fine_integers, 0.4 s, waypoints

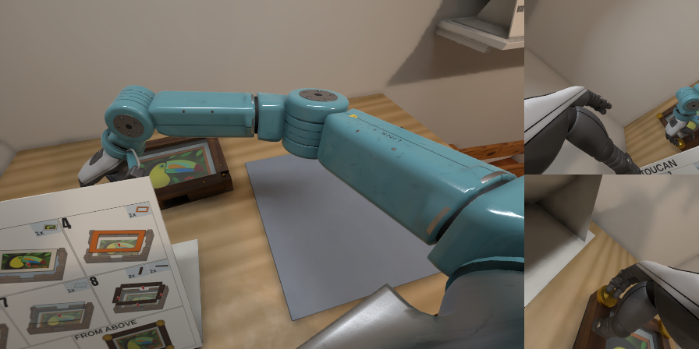R 560 107 73, 1 2 -100, 38 93 2, 48, tips 15 14 124, 24 78 125, 6 77 124. L 386 190 483, 31 0 -95, -95 0 -31, 96, tips 15 12 123, 21 -106 124, 4 -106 125. Base. Head -28 49. Camera 178 -37 459, 58 -31 -75, -47 -88 0
56008,10712,7335,6013,30770,368,4828,1542,1432,12435,2382,7839,12502,619,7680,12367,38581,18974,48300,-20474,20539,-3179,9600,1516,1196,12310,2120,-10564,12425,408,-10618,12530,0,0,0,-4875,8552

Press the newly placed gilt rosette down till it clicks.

55984,10510,9423,6033,30862,0,5100,1553,1443,12437,2386,7868,12524,621,8185,12659,38698,19019,48289,-20482,20545,-3177,9600,1515,1196,12310,2120,-10564,12425,408,-10618,12530,-1,17,3,-4871,8551
